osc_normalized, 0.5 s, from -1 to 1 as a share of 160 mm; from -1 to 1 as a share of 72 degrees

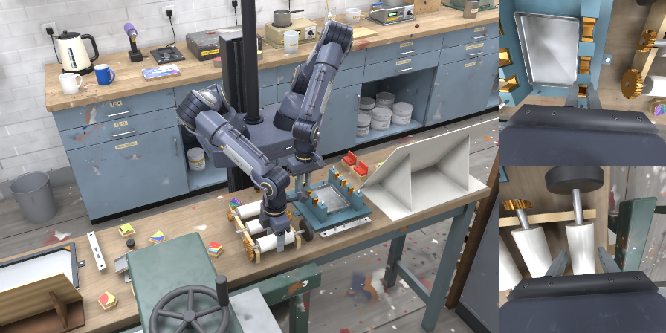R 586 -189 43, -1 0 -100, 100 0 -1, 59. L 416 2 70, 0 0 -100, -1 -100 0, 14. Base. Camera 1437 -579 964, -77 29 -57, 38 92 -5

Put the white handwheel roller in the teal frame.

[0.000, -0.003, 0.000, 0.000, 0.001, -0.001, 0.40, 0.000, 0.000, 0.000, 0.002, 0.000, 0.000, 0.46, 0.000, 0.000, 0.000]
